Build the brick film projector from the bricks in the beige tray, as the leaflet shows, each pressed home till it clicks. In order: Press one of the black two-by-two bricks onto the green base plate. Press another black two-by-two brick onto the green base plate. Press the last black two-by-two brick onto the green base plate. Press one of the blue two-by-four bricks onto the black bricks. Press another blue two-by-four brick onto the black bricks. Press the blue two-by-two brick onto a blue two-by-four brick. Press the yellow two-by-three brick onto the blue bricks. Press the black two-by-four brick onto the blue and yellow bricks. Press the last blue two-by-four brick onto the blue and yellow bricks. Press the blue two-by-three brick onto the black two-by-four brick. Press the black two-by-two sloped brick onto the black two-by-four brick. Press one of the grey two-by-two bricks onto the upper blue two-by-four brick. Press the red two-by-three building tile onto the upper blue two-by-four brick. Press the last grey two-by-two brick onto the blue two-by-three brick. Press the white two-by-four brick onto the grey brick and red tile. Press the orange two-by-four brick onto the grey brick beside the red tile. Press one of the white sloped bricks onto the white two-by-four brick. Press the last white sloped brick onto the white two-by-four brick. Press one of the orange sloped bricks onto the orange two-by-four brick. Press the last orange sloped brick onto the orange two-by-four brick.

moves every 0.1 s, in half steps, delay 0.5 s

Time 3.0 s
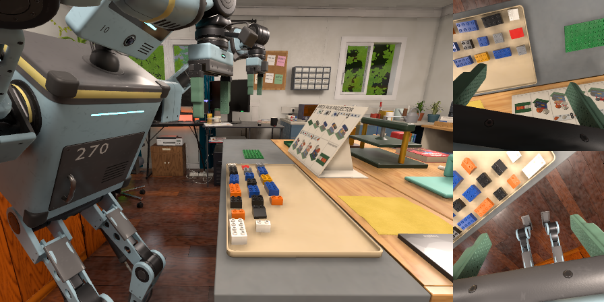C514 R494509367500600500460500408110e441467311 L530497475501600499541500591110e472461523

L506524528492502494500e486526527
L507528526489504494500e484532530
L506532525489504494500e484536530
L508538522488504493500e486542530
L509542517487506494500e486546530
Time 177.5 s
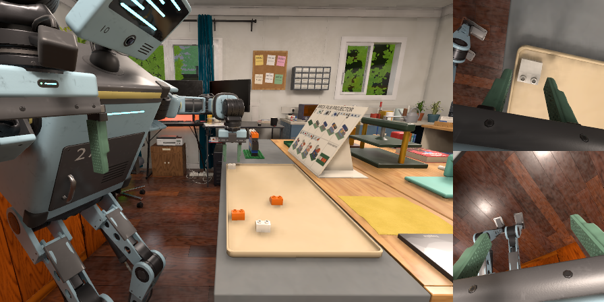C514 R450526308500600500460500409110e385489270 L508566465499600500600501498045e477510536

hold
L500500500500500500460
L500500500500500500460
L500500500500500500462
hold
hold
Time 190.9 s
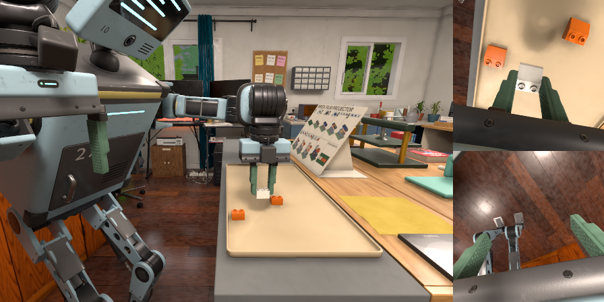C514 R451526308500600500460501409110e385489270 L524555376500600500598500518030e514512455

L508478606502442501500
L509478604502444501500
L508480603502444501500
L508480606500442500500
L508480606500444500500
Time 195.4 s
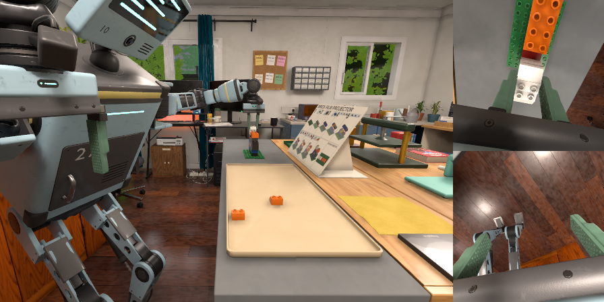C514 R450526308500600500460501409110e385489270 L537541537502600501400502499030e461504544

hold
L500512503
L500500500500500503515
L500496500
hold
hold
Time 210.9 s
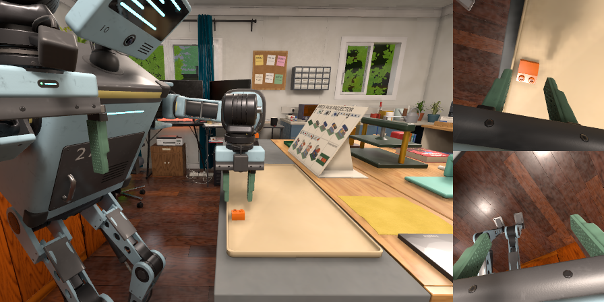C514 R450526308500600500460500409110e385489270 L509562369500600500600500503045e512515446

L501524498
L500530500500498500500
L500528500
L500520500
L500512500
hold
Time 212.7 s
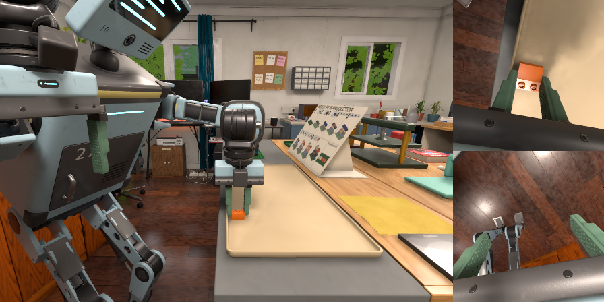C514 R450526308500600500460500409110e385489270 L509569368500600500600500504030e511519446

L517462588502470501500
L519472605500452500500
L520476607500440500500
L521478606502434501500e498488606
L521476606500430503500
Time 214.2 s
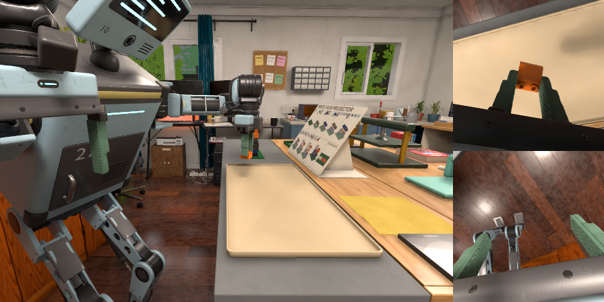C514 R450526308500600501460501409110e385489270 L520545429500600499533501594030e505508506

L521476606503432500500
L520478603503432500500
L522478604501432498500
L521480606500434500500
L521486606500434500500
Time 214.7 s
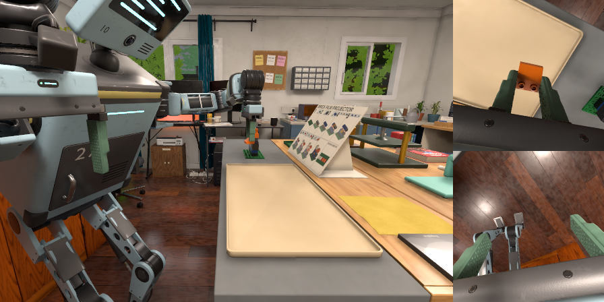C514 R450526308500600501460501409110e385489270 L526538458500600499469501595030e490505526

L520490607501432498500
L520496603503432500500
L520500597502434501500
L517506582501446498500
L512508563501462498500
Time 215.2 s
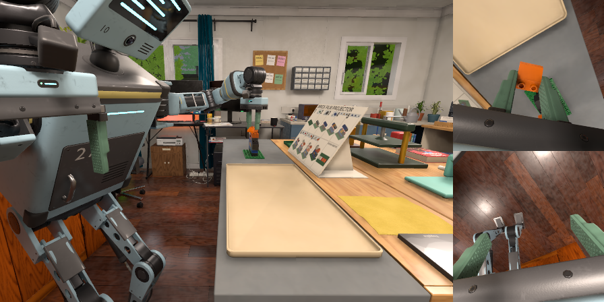C514 R450526308500600501460501409110e385489270 L531532487501600499418501558030e476505537

L508508542501480498500
L505508522
L503506510
hold
hold
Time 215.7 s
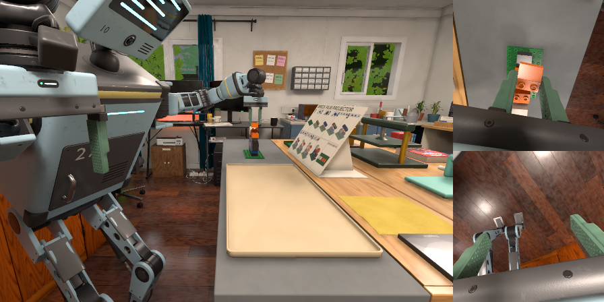C514 R451526308500600500460501409110e385489270 L536532513501600500400501504030e469504541

hold
L501508498
L502518497
L501522498
L500518500
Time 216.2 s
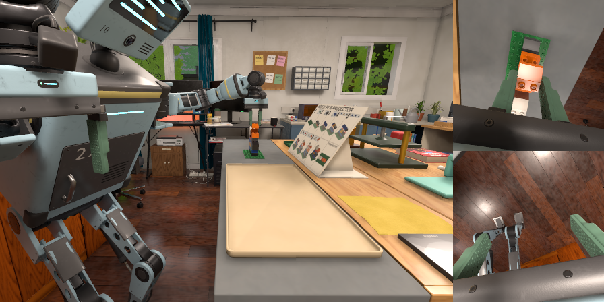C514 R450526308500600500460500409110e385489270 L537533517501600501400501498030e468504542

L500514500
L500512500
L500510500
L500508500
hold
hold
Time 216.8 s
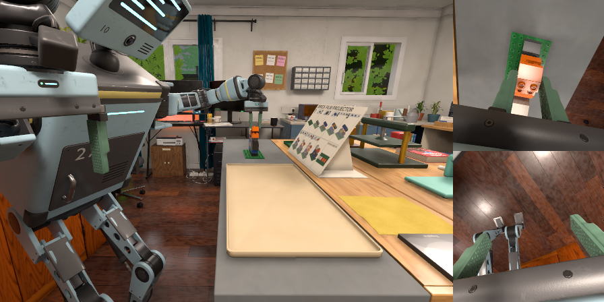C514 R450526308500600500460500409110e385489270 L537538517501600501400501498030e467505542

L502512501
L502520504
L502522504
L503524505
L503526505
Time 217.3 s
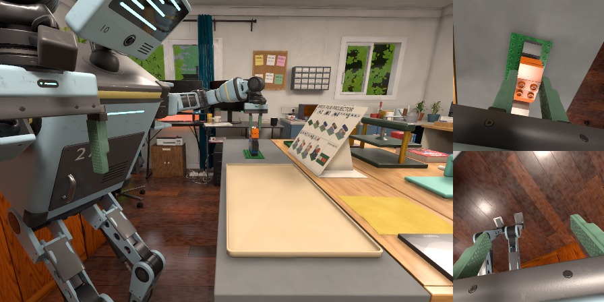C514 R450526308500600500460501409110e385489270 L537540517502600501400502498030e466505542

hold
hold
L500512503
L500500500502500501515
L500498500
hold
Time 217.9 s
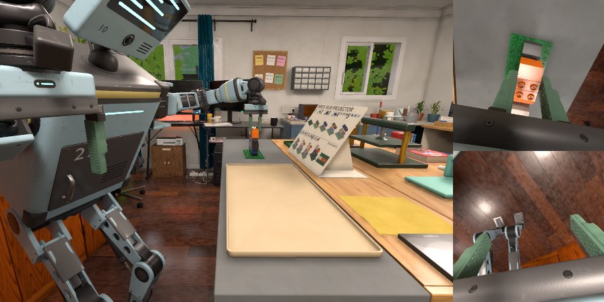C514 R450526308500600501460501409110e385489270 L537540517502600500400502498030e466505542

hold
L500498500
hold
hold
hold
L500488500
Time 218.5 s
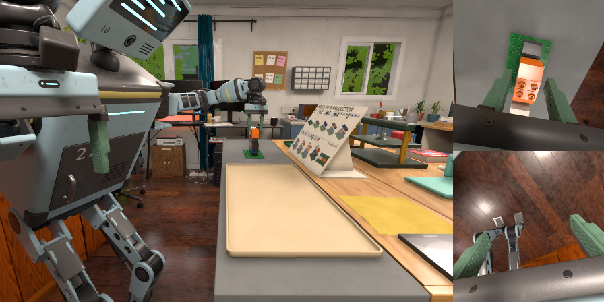C514 R450526308500600500460500409110e385489270 L537540517501600501400501498045e466505542

L500472500
L500454500
L501446498
L501460496
L501480493
L500490490
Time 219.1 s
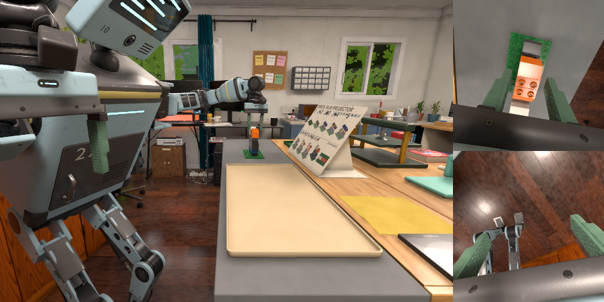C514 R451526308500600500460500409110e385489270 L537537517501600501400501498045e467504542

L500490490
L500490490
L500492490
L500492490
L502490488
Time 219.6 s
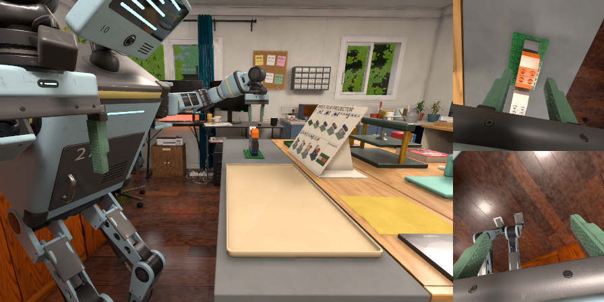C514 R450526308500600500460500409110e385489270 L537528516501600501400501498045e470504540

L502490488
L502490488e507498495
L500490490e507496495
L500490474
L499490443
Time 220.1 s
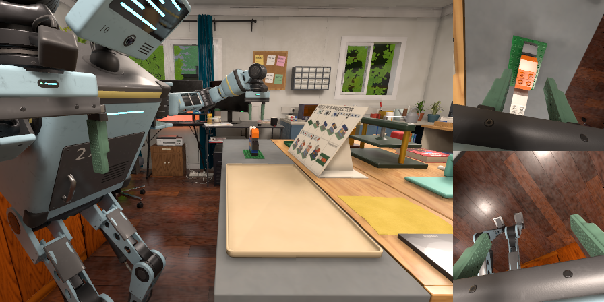C514 R450526308500600500460500409110e385489270 L537526513501600501400501498045e473504539

L502490417
L502492410
Re499500502 L500496416e525460479
L500496429
L500492439
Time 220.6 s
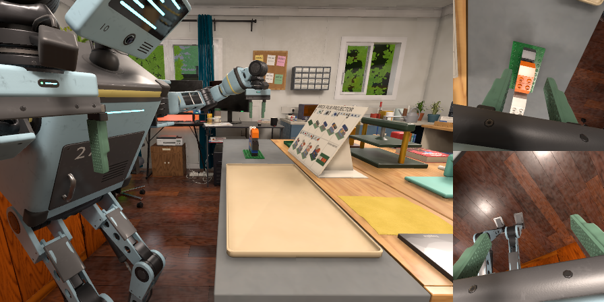C514 R450526308500600500460500409110e385488270 L537522503501600501400501498045e476503537

L500494454
L501500476
hold
hold
L500500500
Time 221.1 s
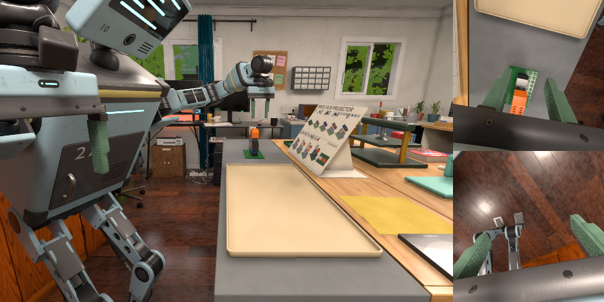C514 R450526308500600500460500409110e385488270 L538521485501600501400501498045e483496531

hold
hold
hold
hold
hold
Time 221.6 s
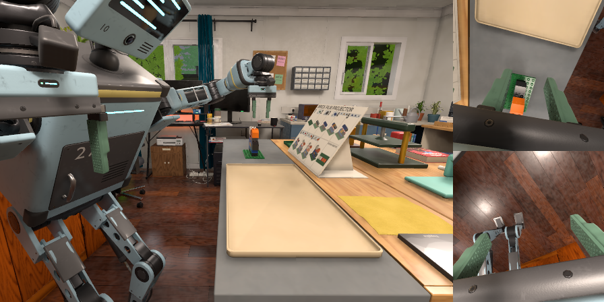C514 R450526308500600500460500409110e385488270 L538521482501600501400501498045e485495530

hold
hold
hold
hold
hold
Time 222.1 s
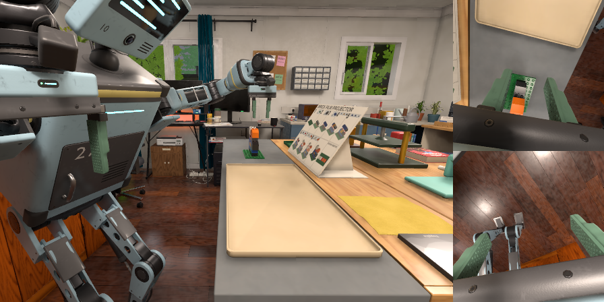C514 R450526308500600500460500409110e385488270 L538521482501600501400501498045e485495530

hold
hold
hold
hold
hold
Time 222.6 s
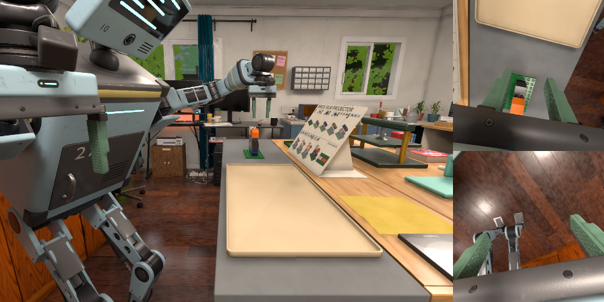C514 R450526308500600500460500409110e385488270 L538521482501600501400501498045e485495530

done
